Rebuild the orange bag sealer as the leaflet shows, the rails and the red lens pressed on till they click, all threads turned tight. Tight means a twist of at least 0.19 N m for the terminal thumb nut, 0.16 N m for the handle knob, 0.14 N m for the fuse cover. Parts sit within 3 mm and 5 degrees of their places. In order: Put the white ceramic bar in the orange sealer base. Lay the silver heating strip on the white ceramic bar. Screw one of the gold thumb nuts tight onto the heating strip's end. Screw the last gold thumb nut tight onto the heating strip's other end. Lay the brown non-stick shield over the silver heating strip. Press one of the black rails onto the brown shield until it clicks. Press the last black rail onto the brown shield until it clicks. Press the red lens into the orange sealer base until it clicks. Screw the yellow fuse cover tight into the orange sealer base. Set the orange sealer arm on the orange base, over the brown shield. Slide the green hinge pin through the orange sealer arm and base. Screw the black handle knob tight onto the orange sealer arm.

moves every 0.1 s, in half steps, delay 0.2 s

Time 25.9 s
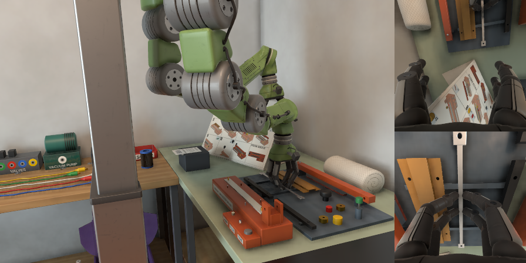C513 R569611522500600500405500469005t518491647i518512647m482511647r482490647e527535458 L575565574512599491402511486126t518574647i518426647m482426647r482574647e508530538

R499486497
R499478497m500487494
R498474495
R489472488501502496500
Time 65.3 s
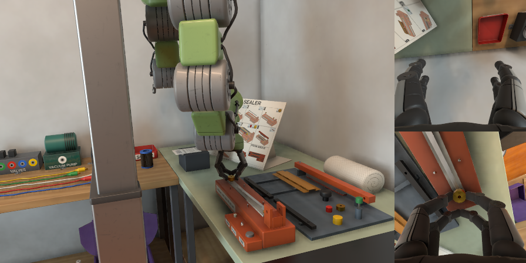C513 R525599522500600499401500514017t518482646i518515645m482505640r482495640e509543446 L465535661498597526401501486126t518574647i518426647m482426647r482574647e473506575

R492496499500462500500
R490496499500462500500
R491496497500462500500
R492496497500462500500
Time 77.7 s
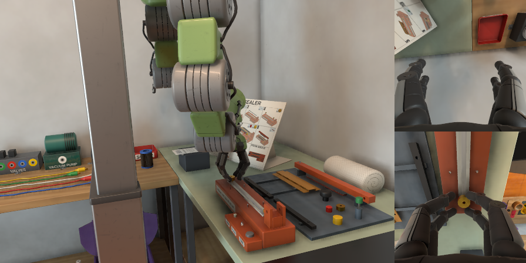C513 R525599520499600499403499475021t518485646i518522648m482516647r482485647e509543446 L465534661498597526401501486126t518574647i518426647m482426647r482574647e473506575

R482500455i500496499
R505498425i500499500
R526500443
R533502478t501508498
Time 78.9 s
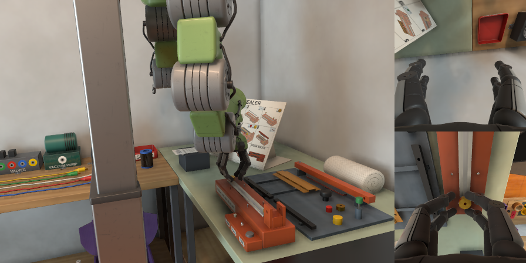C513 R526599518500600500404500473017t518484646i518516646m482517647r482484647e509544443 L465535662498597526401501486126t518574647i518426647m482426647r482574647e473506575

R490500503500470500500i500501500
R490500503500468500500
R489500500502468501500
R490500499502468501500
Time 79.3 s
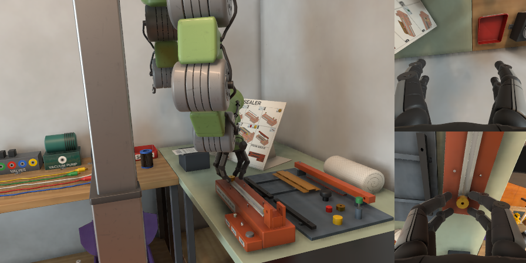C513 R525599519500600500411500455031t518477646i518524647m482522647r482478647e508543444 L465535661498597526401501486126t518574647i518426647m482426647r482574647e473506575

R489500500500468500500
R489500500500468500500
R491500501500470500500
R491500501500472500500
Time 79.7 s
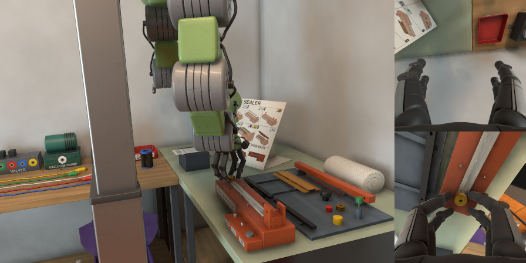C513 R523599519500600500425500434030t518477646i518523646m482522647r482478647e508543444 L465535661498597526401501486126t518574647i518426647m482426647r482574647e473506575

R493498502500480500500
R494498498500488500500
R497498497500494500500
R499500497500496500500
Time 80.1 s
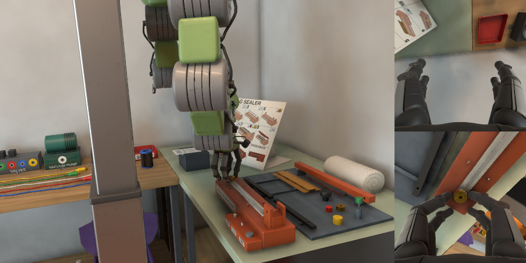C513 R521599520500600500439500421030t518477646i518523646m482522647r482478647e507542444 L465535661498597526401501486126t518574647i518426647m482426647r482574647e473506575

hold
hold
hold
hold
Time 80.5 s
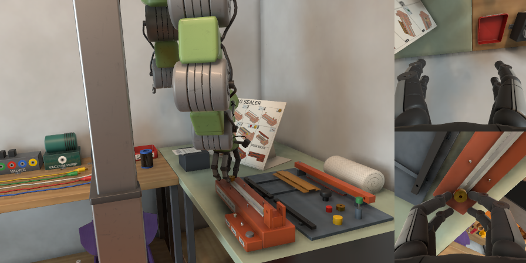C513 R521599520500600500442500418030t518477646i518523646m482522647r482478647e507542444 L465535661498597526401501486126t518574647i518426647m482426647r482574647e473506575

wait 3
R498498495t500505500i500495500m500494500r500506500
R498498495500504500500t500511500i500489500m500489500r500511500
R499498497500516500500t500504499i500494498m500493498r500507498
R502500501500530500500t500514493i500479490m500479490r500521490
R503500503502538501500t500527485i500463477m500465478r500534478
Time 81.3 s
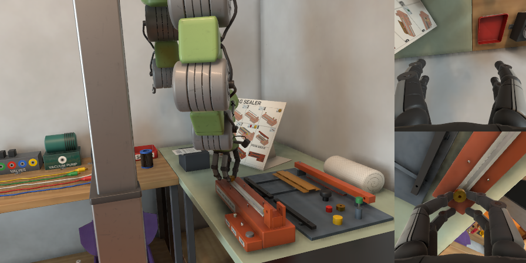C513 R521599520500600500441500419021t518482647i518519647m482517647r482483647e507542444 L465535661498597526401501486126t518574647i518426647m482426647r482574647e473506575

R503498503502538501500t500535478i500455468m500462470r500538471
R504496501500538500500t500534479i500456469m500467475r500533475
R504496501500538500500t501534479i500455468m500466475r500534475
R504496501500538500500t501534480
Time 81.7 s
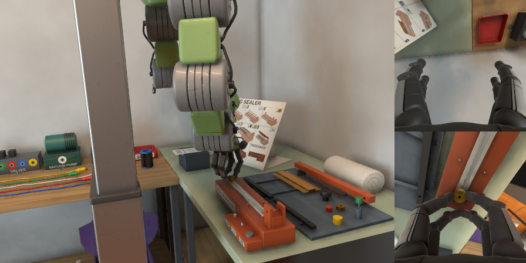C513 R522599521500600500421500439016t518484645i518516645m482504641r482495641e508543445 L465535661498597526401501486126t518574647i518426647m482426647r482574647e473506575

R502496501501538498500
R504496501501540498500
R504496499500540500500
R505498498500540500500
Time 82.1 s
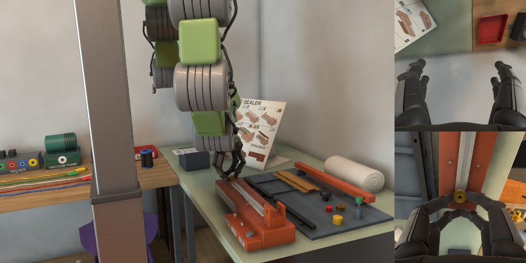C513 R523599521500600500407500463017t516483645i518516645m482504641r482495641e508543445 L465535661498597526401501486126t518574647i518426647m482426647r482574647e473506575

R507498492498540499500
R508498490498540499500i499456469
R507498487500540500500
R505498485500540500500t503532480i499455469
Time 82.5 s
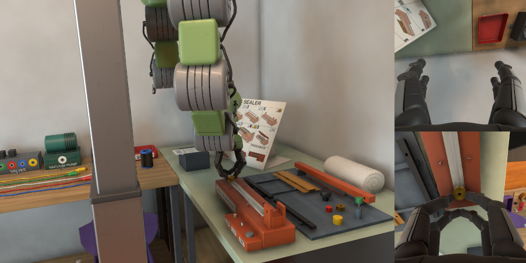C513 R524599523500600500400500492014t516485645i518515645m482504641r482495641e508544446 L465535662498597525401501486126t518574647i518426647m482426647r482574647e473506575

R505498485498540499500i498455468
R503500484496538501500
R505504480496536501500t501521487i500462471m500464473r500536474
R502504482498522499500
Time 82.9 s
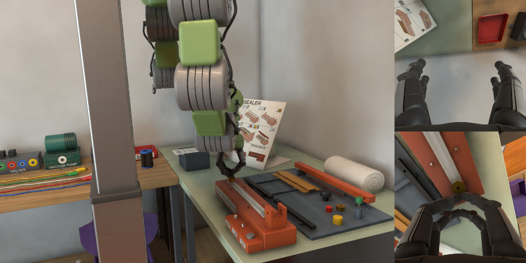C513 R525598524500600501402500521000t517497640i518506643m482504641r482495641e509544447 L465535662498597526401501486126t518574647i518426647m482426647r482574647e473506575

Rt502488507i500505504m500507505r500493505
Rt502492505i500499501m500500502r500499502
Rt502506498i500478489m500480490r500519490
R498508482t501512494i500469481m500471482r500529482
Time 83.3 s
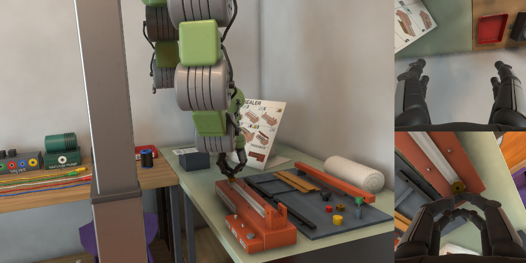C513 R526598523500600501406500534000t516498641i518509645m482507644r482493644e509545447 L465535662498597526401501486126t518574647i518426647m482426647r482574647e473506575

Rt501505497i500480488m500482489r500518489
R497508484497500501500t502491503i500499498m500502499r500499499
R497508484t502481505i500513501m500516502r500485502
Rt502480506i500514502m500517503r500483503
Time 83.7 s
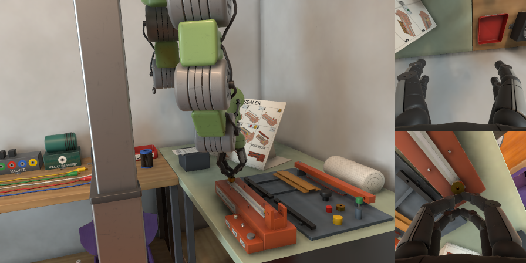C513 R526598523500600501406500534000t516498641i518508645m482505644r482495644e509545447 L465535662498597526401501486126t518574647i518426647m482426647r482574647e473506575

Rt503477506
Rt503475506
Rt503474507
R499504491500496500500t502489502
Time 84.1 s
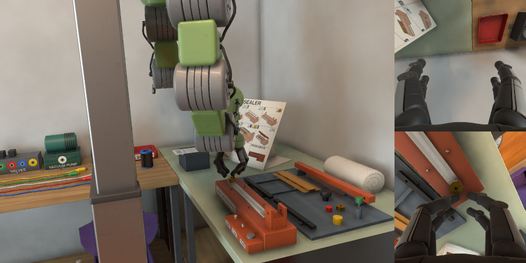C513 R526598523500600501406500535020t517485644i518521646m482521646r482479646e509545447 L465535662498597526401501486126t518574647i518426647m482426647r482574647e473506575

R499500497500490500500t500504500
R496500501500484500500t499509499
R494498500500476500500
R492498497500468500500
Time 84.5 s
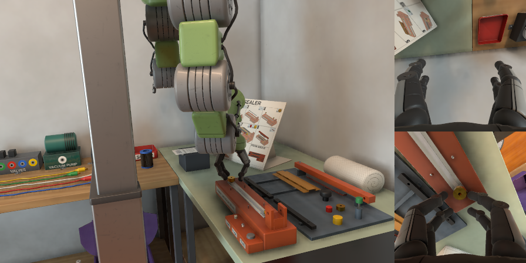C513 R526599521500600500405500532037t519470648i518522646m482522647r482477646e509545446 L466535661498597526401501486126t518574647i518426647m482426647r482574647e473506575

R493500495500464500500
R494500494500462500500
R496500494500462500500
R494498498500464500500
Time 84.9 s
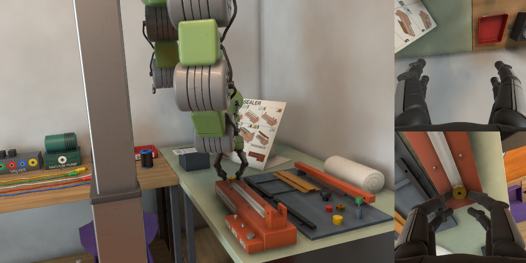C513 R525599521500600500400500510029t518477647i518522646m482522647r482477646e509544446 L465535662498597526401501486126t518574647i518426647m482426647r482574647e473506575

R492498499500464500500
R492500497501464498500
R495500496501464498500
R495498496500464500500
